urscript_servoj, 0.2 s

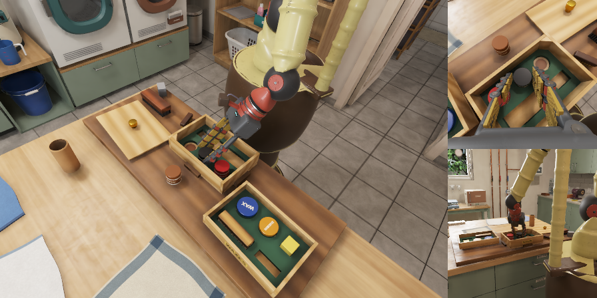R joints -47 -12 61 102 -67 37 -51, 444 220 951, 53 -24 -82, -41 -91 0, 46. Torso joints 254. Camera 693 616 1505, -40 -52 -76, -84 53 8
servoj([-0.8173, -0.2111, 1.0661, 1.7736, -1.1630, 0.6377, -0.8921])
rq_move(166)
set_torso([0.254])

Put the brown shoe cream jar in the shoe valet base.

servoj([-0.8151, -0.2398, 1.0192, 1.8111, -1.1254, 0.6478, -0.9404])
rq_move(153)
